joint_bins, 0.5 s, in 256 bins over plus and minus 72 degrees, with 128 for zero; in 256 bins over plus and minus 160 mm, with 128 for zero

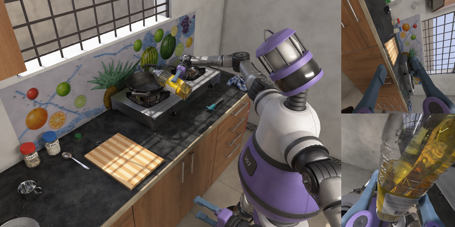R joints 109 97 -118 73 -14 82 -21, 416 -560 255, 48 84 -27, 7 -34 -94, 75. L joints -10 74 -18 136 -139 4 -72, 412 196 193, 66 -73 -18, 12 -13 98, 60. Torso joints 281. Camera 580 786 1049, -9 -80 -59, -99 11 0

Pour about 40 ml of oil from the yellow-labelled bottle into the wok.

128 128 128 129 128 128 128 179 128 128 128 128 128 128 128 153 128
